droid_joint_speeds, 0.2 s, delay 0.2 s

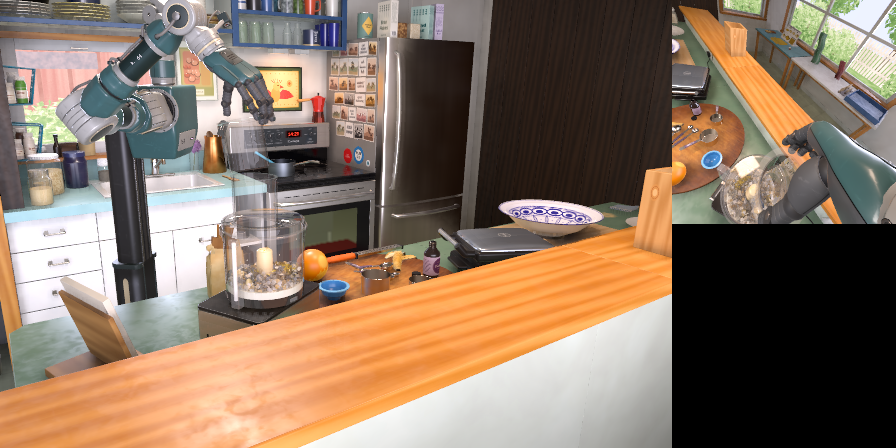R joints 111 87 -72 84 91 -91 23, 455 -512 529, 5 29 -95, 95 -32 -5, 88, tips 15 -11 122, 20 96 127, 4 89 126, -13 92 122, -28 93 108. Torso joints 915. Base. Camera 753 -1623 612, -10 96 -27, 99 10 1

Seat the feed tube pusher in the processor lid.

[-0.02, -0.02, 0.00, -0.07, -0.01, 0.02, -0.05, 0.38, 0.007, 0.044, 0.010, 0.002, -0.021, -0.007, -0.003, 0.009, -0.002, 0.000, 0.000, 0.000, 0.000, 0.000, 0.000, 0.000, 0.000, 0.000, 0.00]
